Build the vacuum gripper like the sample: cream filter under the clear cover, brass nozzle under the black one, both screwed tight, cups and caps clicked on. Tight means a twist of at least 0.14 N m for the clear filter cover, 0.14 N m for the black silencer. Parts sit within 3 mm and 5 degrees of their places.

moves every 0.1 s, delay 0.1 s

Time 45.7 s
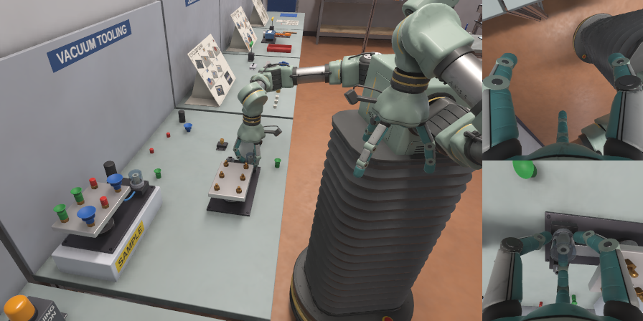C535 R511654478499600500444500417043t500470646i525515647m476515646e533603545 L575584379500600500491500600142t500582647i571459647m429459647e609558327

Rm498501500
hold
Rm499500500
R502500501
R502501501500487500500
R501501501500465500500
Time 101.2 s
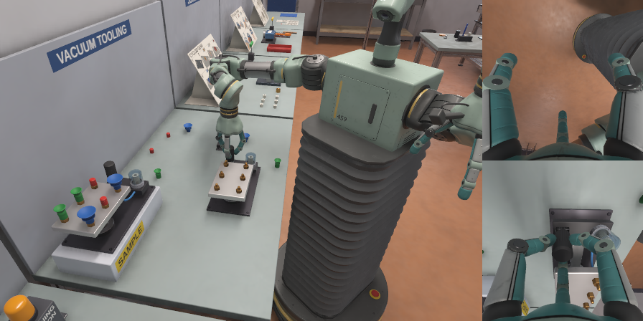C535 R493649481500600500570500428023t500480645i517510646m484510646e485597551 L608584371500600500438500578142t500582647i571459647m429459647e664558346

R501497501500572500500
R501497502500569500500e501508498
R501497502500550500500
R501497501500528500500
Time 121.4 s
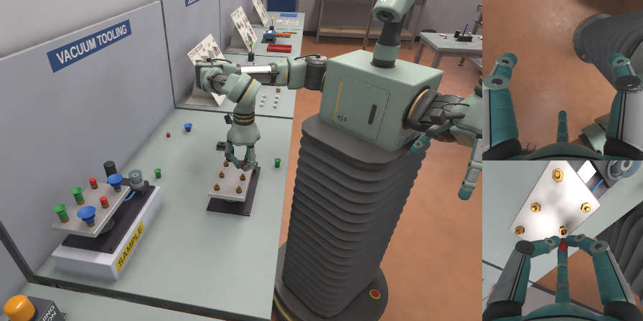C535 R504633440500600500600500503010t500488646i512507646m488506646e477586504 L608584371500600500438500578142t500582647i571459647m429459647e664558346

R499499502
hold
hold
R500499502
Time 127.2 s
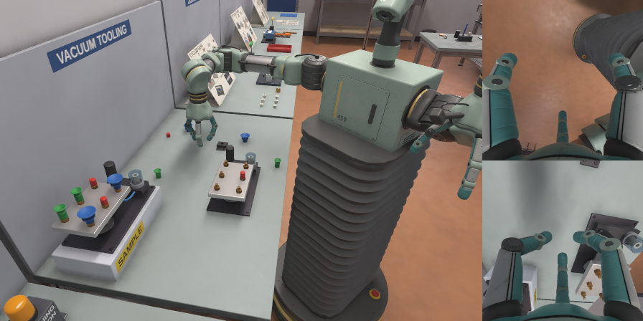C535 R466640490500600499585499447039t500472646i524514646m476514646e488589557 L608584371500600500438500578142t500582647i571459647m429459647e664558346

R459514554500506501500
R459514554500506501500
R459514554500506501500
R459514554500506501500
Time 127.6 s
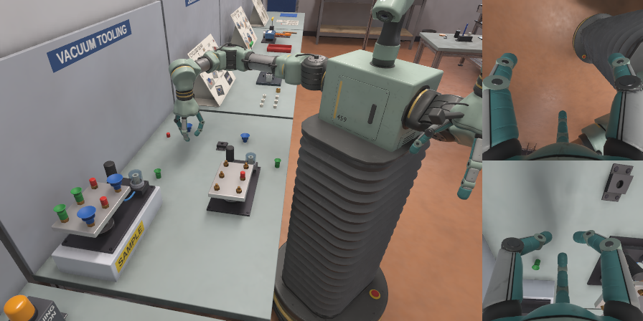C535 R452645508501600500581499442039t500472646i524514646m476514646e493589565 L608584371500600500438500578142t500582647i571459647m429459647e664558346

R459514553500507501500
R461513551501507501500
R464512548501506501500
R469511542501506501500
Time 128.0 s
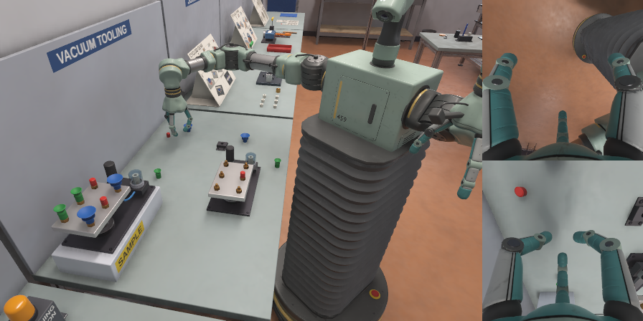C535 R438650525501600499577499436039t500472646i524514646m476514646e495590567 L608584371500600500438500578142t500582647i571459647m429459647e664558346

R473510536500506501500
R478510529500506501500
R482509525500506501500
R487508519501505501500
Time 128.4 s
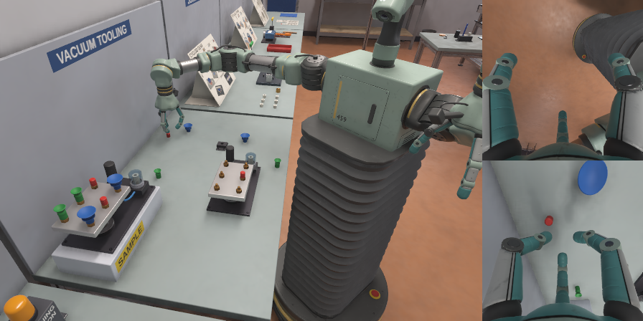C535 R428655538500600499572499431039t500472646i524514646m476514646e493591565 L607584371500600500438500578142t500582647i571459647m429459647e664558346

R490508515501505501500
R494508510
R496508507500503500500
R498505503
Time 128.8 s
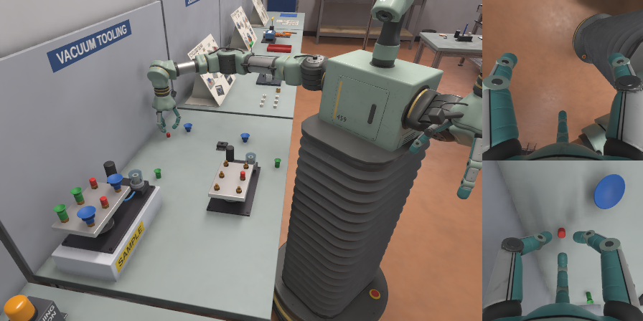C535 R423658544500600500568500426039t500472646i524514646m476514646e491593563 L607584371500600500438500578142t500582647i571459647m429459647e664558346

hold
hold
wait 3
R502498500
R503498499
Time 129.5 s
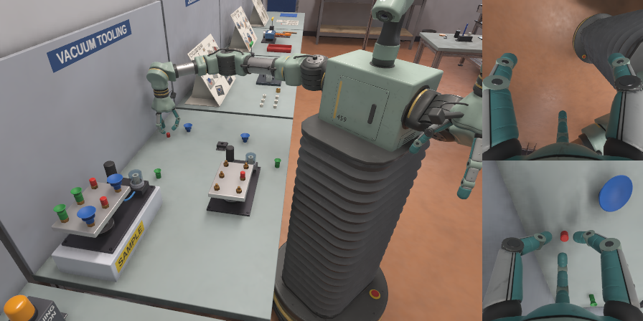C535 R423660545500600500567500426039t500472646i524514646m476514646e491594562 L608584371500600500438500578142t500582647i571459647m429459647e664558346

hold
R502498499
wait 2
R502506499t500501500i499499500m501500500
R503513498t500507498i491495497m509495497
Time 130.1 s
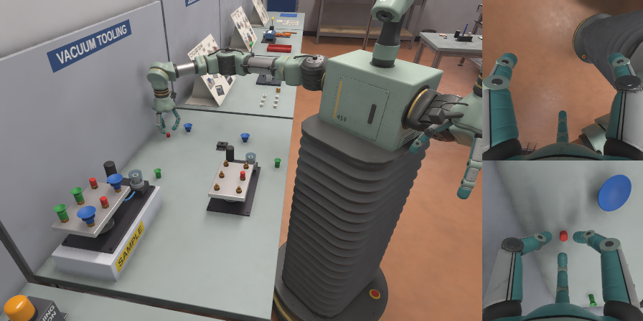C535 R423660544500600500567500426039t500472646i524514646m476514646e491594562 L607584371500600500438500578142t500582647i571459647m429459647e664558346

R503518498t500503500i498498500m503499500
R502517499t500506498i493496497m507496497
R502511500t500514495i484490492m516491492
Rt500502500i497499500m503498500
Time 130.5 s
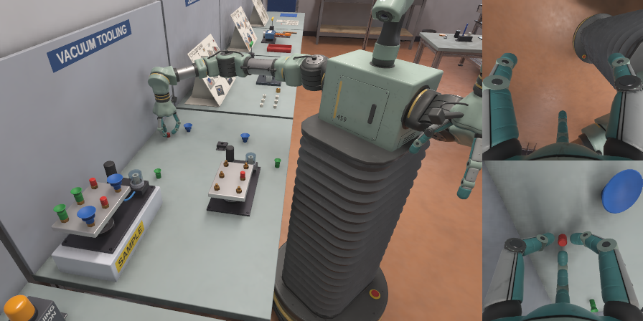C535 R423665544500600500567500426025t500479645i517510644m483510644e491596561 L607584371500600500438500578142t500582647i571459647m429459647e664558346

Rt500506498i493496497m507496497
Rt500491504i510506505m490506505
Rm490506504
Ri510505504m490506504
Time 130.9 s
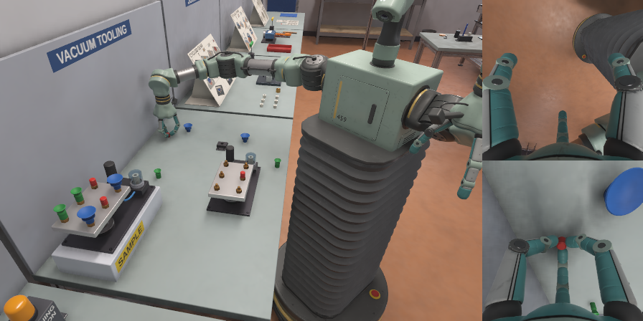C535 R423666544500600500567500426021t500480646i515509645m485509645e491596561 L608584371500600500438500578142t500582647i571459647m429459647e664558346

Rt500508500i494497501m506497501
Rt500504499i497498499m503498499
Rt500508497i491495496m509494496
Rt500505500i495497500m505497500
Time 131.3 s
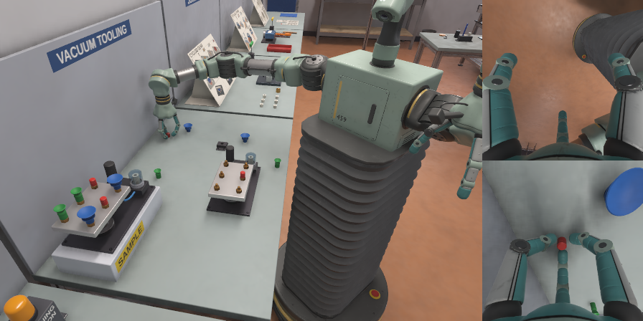C535 R423666544500600500567500426022t500481646i516509646m484510646e491596561 L607584371500600500438500578142t500582647i571459647m429459647e664558346

Rt500503501i498499501m502499501
Rt500500501i498499501m502499501
Rt500502498i497498498m503498498
Rt500507496i491495495m509495495
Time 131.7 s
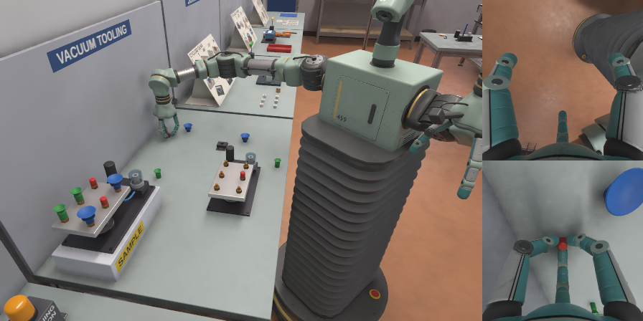C535 R423666544500600500567500426015t500484647i513508647m487508647e491596561 L608584371500600500438500578142t500582647i571459647m429459647e664558346

Rt500512494i486492491m514492491
hold
R503494498500498500500m513492492
R507487493500494500500
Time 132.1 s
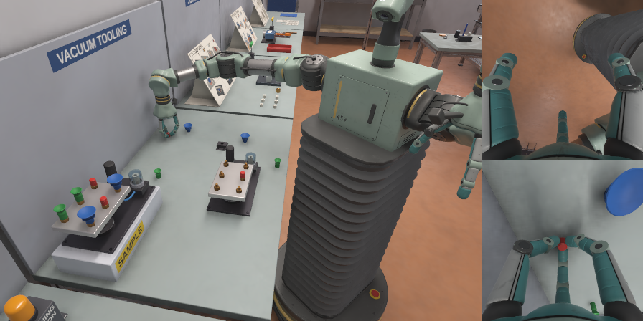C535 R423666544500600500567500426011t500486645i511506645m489507645e491596562 L607584371500600500438500578142t500582647i571459647m429459647e664558346

R515480483500490500500
R525476470500488500500
R535475458500487500500
R541475451500487500500
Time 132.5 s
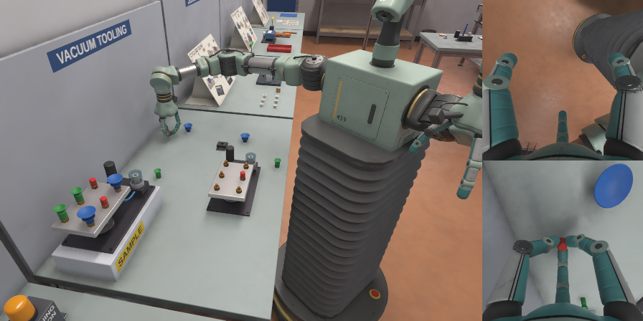C535 R427662539500600500573500432011t500486645i511506645m489507645e493594564 L607584372500600500438500578142t500582647i571459647m429459647e664558346

R543476448500487500500
R544477447500487500500
R544478446500487500500
R544478446500487499500
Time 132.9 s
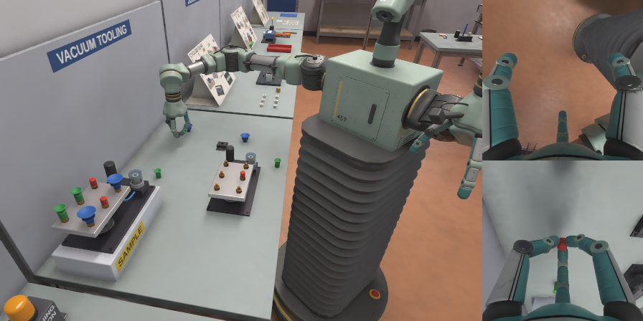C535 R440654523500600500583501444011t500486645i511506645m489507645e495591568 L608584371500600500438500578142t500582647i571459647m429459647e664558346

R544477446499487499500e490495487
R545477447500487499500
R545477447500488500500
R545478446500487500500
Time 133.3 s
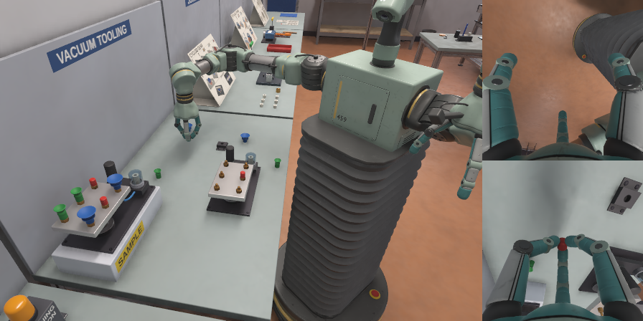C535 R456646502500600500591501458011t500486645i511506645m489507645e491590562 L608584371500600500438500578142t500582647i571459647m429459647e664558346

R544478446499487499500
R544478447499487499500
R543478448500487499500
R542479449500487500500
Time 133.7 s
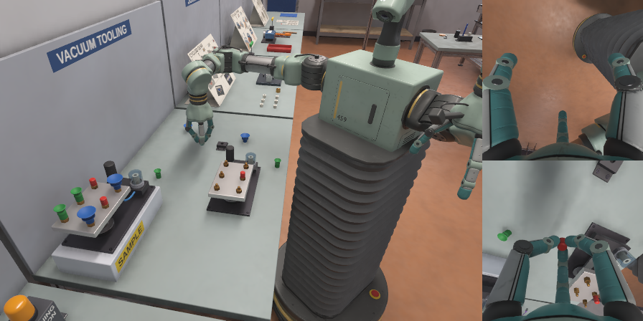C535 R469640486500600500595500470011t500486645i511506645m489507645e486589554 L608584371500600500438500578142t500582647i571459647m429459647e664558346

R539481453500487500500
R535483459500488500500
R529487466500488499500
R524490472500487499500m512491493
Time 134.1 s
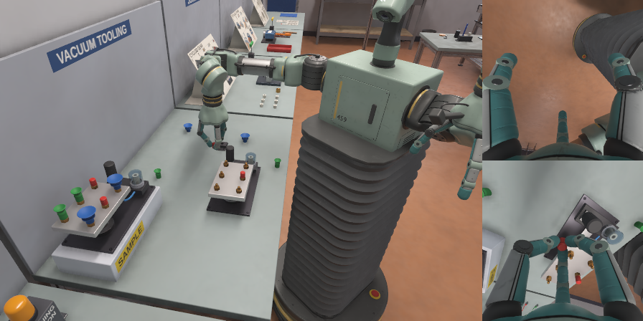C535 R482634470499600500599501485011t500486645i511506645m489507645e480587539 L608584371500600500438500578142t500582647i571459647m429459647e664558346

R519494478499488499500
R515497483499489500500
R511500488499491500500
R508503491500493500500
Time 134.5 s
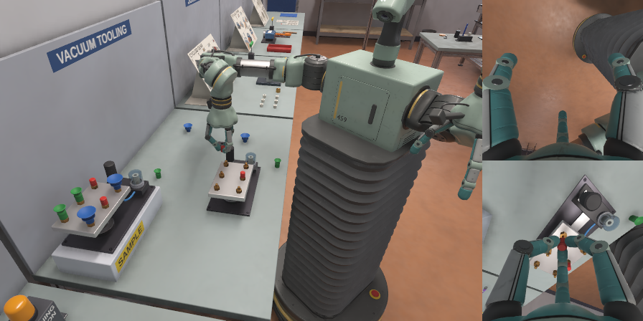C535 R489632462500600500600500498011t500486645i511506645m488506645e478586530 L608584371500600500438500578142t500582647i571459647m429459647e664558346

R506504495
R503503498500498500500
hold
hold
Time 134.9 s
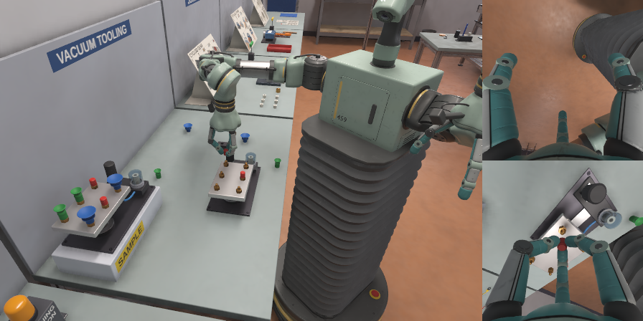C535 R491633459500600500600500505011t500486645i511506645m488506645e478587527 L608584371500600500438500578142t500582647i571459647m429459647e664558346

hold
R501499501
hold
hold
R500500501
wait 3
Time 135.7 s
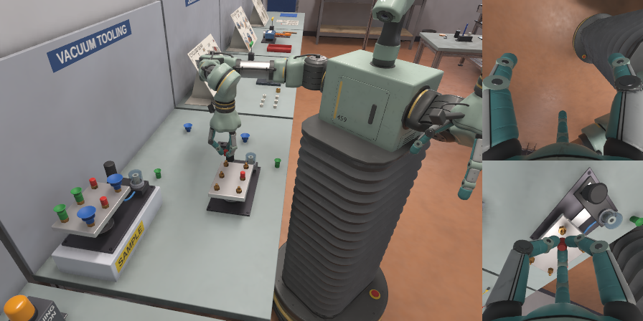C535 R491633459500600500600500505011t500486645i511506645m488506645e478587527 L608584371500600500438500578142t500582647i571459647m429459647e664558346

R501503502
R500507503500499500500
R500512503500495500500
R500513502500490500500
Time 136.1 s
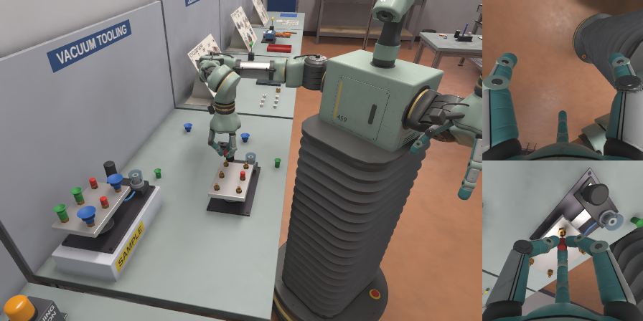C535 R491635459500600500600500505011t500486645i511506645m488506645e478588527 L608584371500600500438500578142t500582647i571459647m429459647e664558346

R501512502500487500500
R501508501500485500500
R501505501500485500500
R501504501500485500500
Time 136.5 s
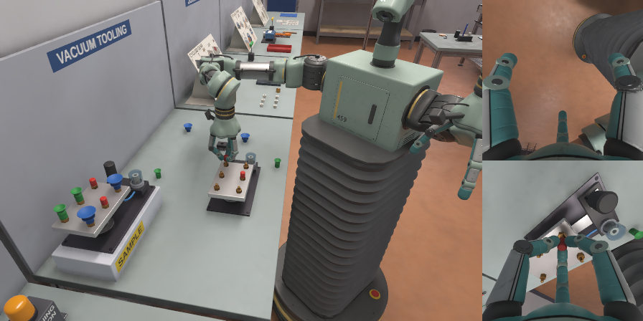C535 R491639460500600500598500520011t500486645i511506645m488506645e478589528 L608584371500600500438500578142t500582647i571459647m429459647e664558346

R501504501499485500500
R501504501500486500500
R501502501500490500500i488494494m513492492
hold
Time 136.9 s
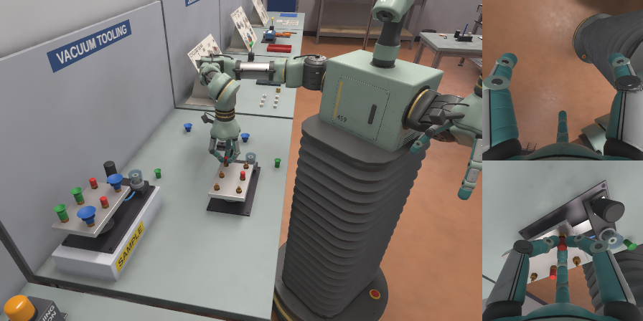C535 R491641460500600500593500537011t500486645i511506645m488506645e478589528 L608584371500600500438500578142t500582647i571459647m429459647e664558346

hold
hold
hold
R500501501t500517490i480489486m521488485
R501503501t500522487i475486481m526485480
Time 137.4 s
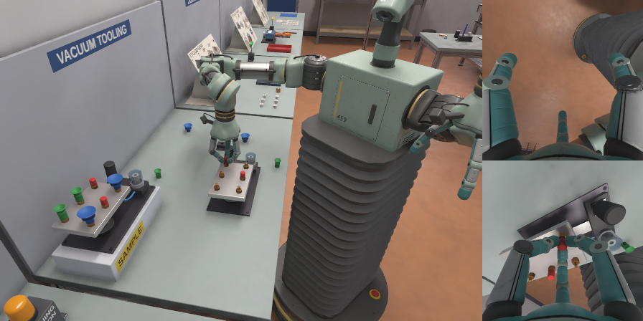C535 R491641459500600500592500539011t500486645i511506645m489506645e478589528 L608584371500600500438500578142t500582647i571459647m429459647e664558346

R501505501t500522486i474485480m526485479
R501506501
R501506501m525485480
R501507502t500521487
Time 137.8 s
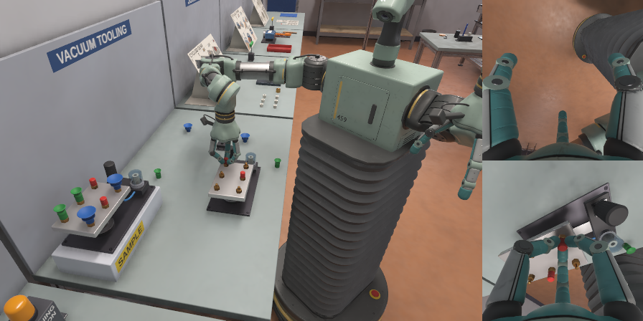C535 R490642459500600500592500539009t500487645i511506645m490506644e478590528 L608584371500600500438500578142t500582647i571459647m429459647e664558346

R501507502
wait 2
R501502502
R501499502
R501497501
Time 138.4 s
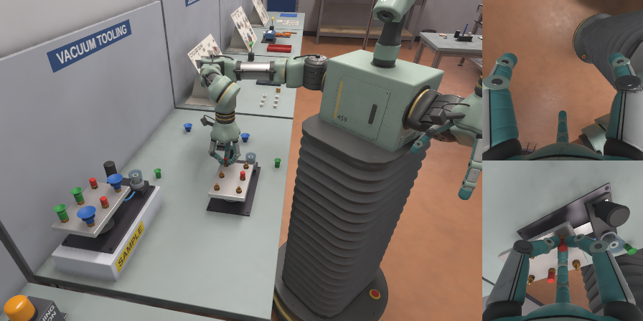C535 R490642459499600500592501538009t500487645i511506644m490506644e478590528 L608584371500600500438500578142t500582647i571459647m429459647e664558346

R501496501
hold
hold
hold
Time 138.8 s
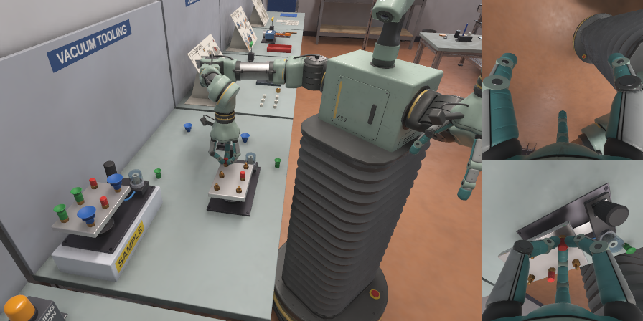C535 R490642459500600500592500539009t500487645i511506645m490506644e478590528 L608584371500600500438500578142t500582647i571459647m429459647e664558346

R501498502t500511495i486492492m513491492
R501499502t500501500i499500500m501500500
Rt500499500i501501500m499501500
R501498501t500498499i502501499m498501499
R501490501t500497499i503502499m498501499
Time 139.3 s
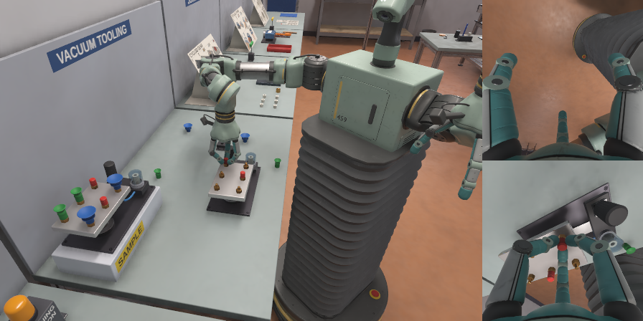C535 R491642460500600500592500539014t500484646i513507645m487508645e478590528 L608584371500600500438500578142t500582647i571459647m429459647e664558346

R498479501t500492500i508505500m493504500
R488468503t500484501i513508502m487507502
R474464506t500488501m488507502
R458478510
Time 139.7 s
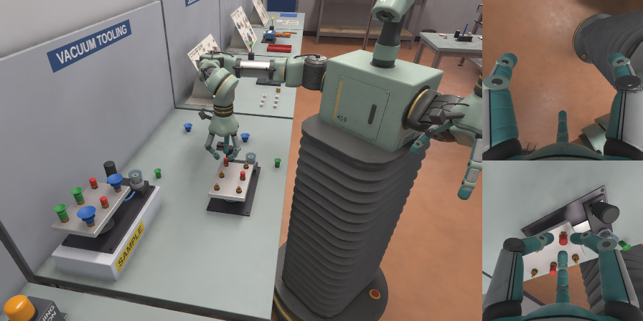C535 R488635460500600500592500539036t500472646i522512646m479512646e478587528 L608584371500600500438500578142t500582647i571459647m429459647e664558346

R445496512m496502501
R438514514i502501500
R435522514
R435526515i501501500
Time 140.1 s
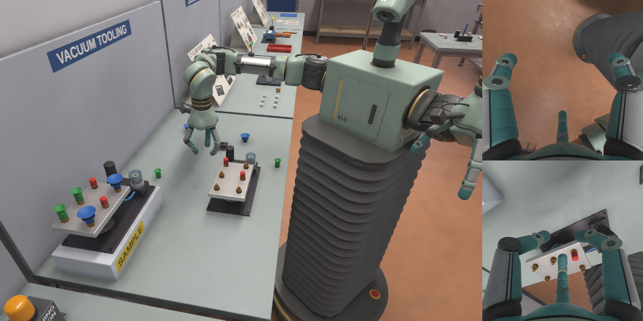C535 R471634463501600500592499539046t500469646i527515647m473515647e479583532 L608584371500600500438500578142t500582647i571459647m429459647e664558346

R436527514
R439526514
R442524513
R448523512
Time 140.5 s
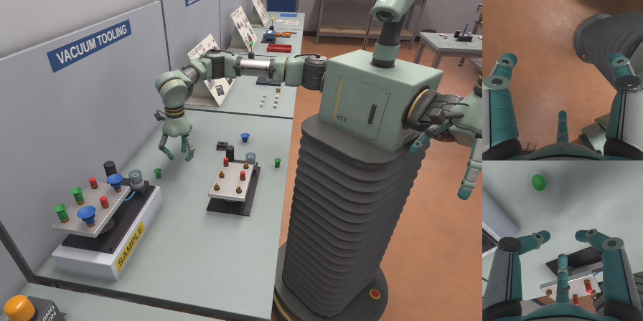C535 R449643468501600500592499538046t500469646i527516647m473515647e479586532 L608584371500600500438500578142t500582647i571459647m429459647e664558346

R455521510
R463518508
R470516506
R477514505
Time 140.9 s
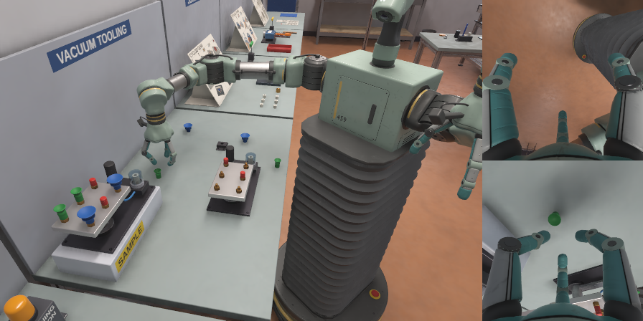C535 R434650471501600500592499539046t500469646i527516647m473515647e478589527 L608584371500600500438500578142t500582647i571459647m429459647e664558346

R483512503
R489511503
R493510502
hold
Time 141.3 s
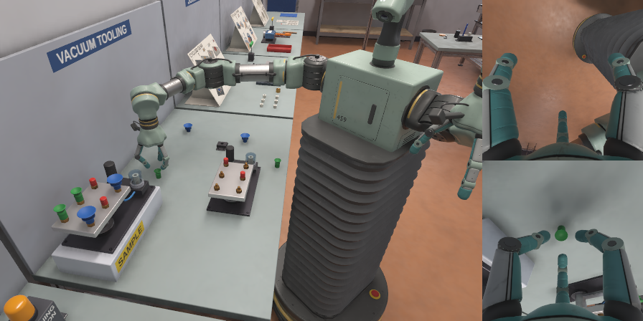C535 R428655472500600500592499539046t500469646i527516647m473515647e477591523 L608584371500600500438500578142t500582647i571459647m429459647e664558346

R499503501
hold
hold
hold
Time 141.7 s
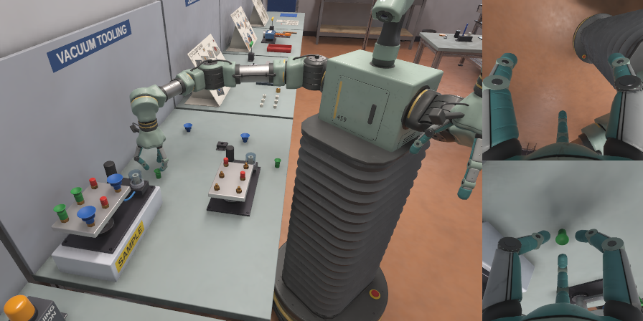C535 R427656472500600500592500539046t500469646i527516647m473515647e477592523 L608584371500600500438500578142t500582647i571459647m429459647e664558346

R501504499t500503501i497498500m503498500
R502511499t500503500i495497499m505497499
R502518499t500511496i485491494m515491494
R502521499t500503499i497498499m504498499
R502520499t500509497i490494496m511494496
